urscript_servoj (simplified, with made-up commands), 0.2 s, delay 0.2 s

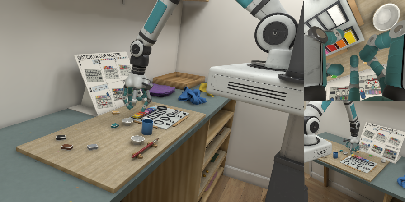R joints -9 43 108 1 26 -14, 566 87 72, 5 1 -100, 92 38 5, 37, tips 0 -43 149, 26 -8 108, 11 14 146, -11 15 147, -26 -8 109. Torso joints 778. Base. Camera -187 875 406, 62 -74 -27, -75 -65 9
servoj([-0.1655, 0.7442, 1.8884, 0.0123, 0.4548, -0.2360])
rq_move(196)
set_thumb([0.000, -0.043, 0.149])
set_index([0.026, -0.008, 0.108])
set_middle([0.011, 0.014, 0.146])
set_ring([-0.011, 0.015, 0.147])
set_little([-0.026, -0.008, 0.109])
set_torso([0.778])
set_base([0.000, 0.000, 0.0000])

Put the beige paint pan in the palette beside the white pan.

servoj([-0.1888, 0.8794, 1.5732, 0.0084, 0.6760, -0.7404])
rq_move(197)
set_thumb([0.000, -0.041, 0.146])
set_index([0.025, -0.008, 0.108])
set_middle([0.010, 0.014, 0.146])
set_ring([-0.011, 0.014, 0.147])
set_little([-0.026, -0.008, 0.108])
set_base([0.000, 0.000, 0.0001])
